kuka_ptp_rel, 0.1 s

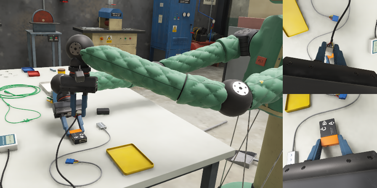R joints 70 10 -50 37 -85 86 -82, 1053 -28 19, -12 72 -68, 99 16 0, 44. L joints 77 7 -52 49 -132 107 97, 1055 74 136, 5 11 -99, 92 -40 1, 21. Torso joints 603. Camera 1192 878 477, -38 -87 -31, -92 39 6

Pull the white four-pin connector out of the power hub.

R: PTP_REL {A1 0.08, A2 -0.06, A3 0.00, A4 -0.19, A5 0.01, A6 0.04, A7 -0.09}
R: GRIP(34.6)
L: PTP_REL {A1 -0.34, A2 0.75, A3 -1.62, A4 0.79, A5 1.71, A6 -0.19, A7 7.16}
L: GRIP(0.0)
